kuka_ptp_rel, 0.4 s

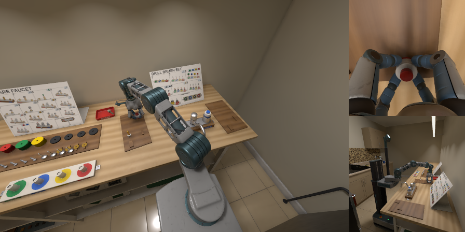R joints 0 -28 55 52 1 73 71, 686 239 30, 0 -1 -100, 72 -70 0, 34, tips 0 -27 156, 25 0 157, 0 26 157, -28 0 157. Torso joints 571. Base. Head -16 47. Camera 17 141 683, 65 -19 -73, -28 -96 0

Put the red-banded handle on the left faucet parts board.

PTP_REL {A1 0.06, A2 0.10, A3 0.12, A4 0.22, A5 -0.51, A6 -0.37, A7 0.44}
GRIP(19.2)
SET_thumb({thumb_x 0.0, thumb_y -6.3, thumb_z 3.2})
SET_index({index_x 10.2, index_y 0.0, index_z 7.1})
SET_middle({middle_x 0.0, middle_y 9.5, middle_z 6.5})
SET_ring({ring_x -9.8, ring_y 0.0, ring_z 5.9})
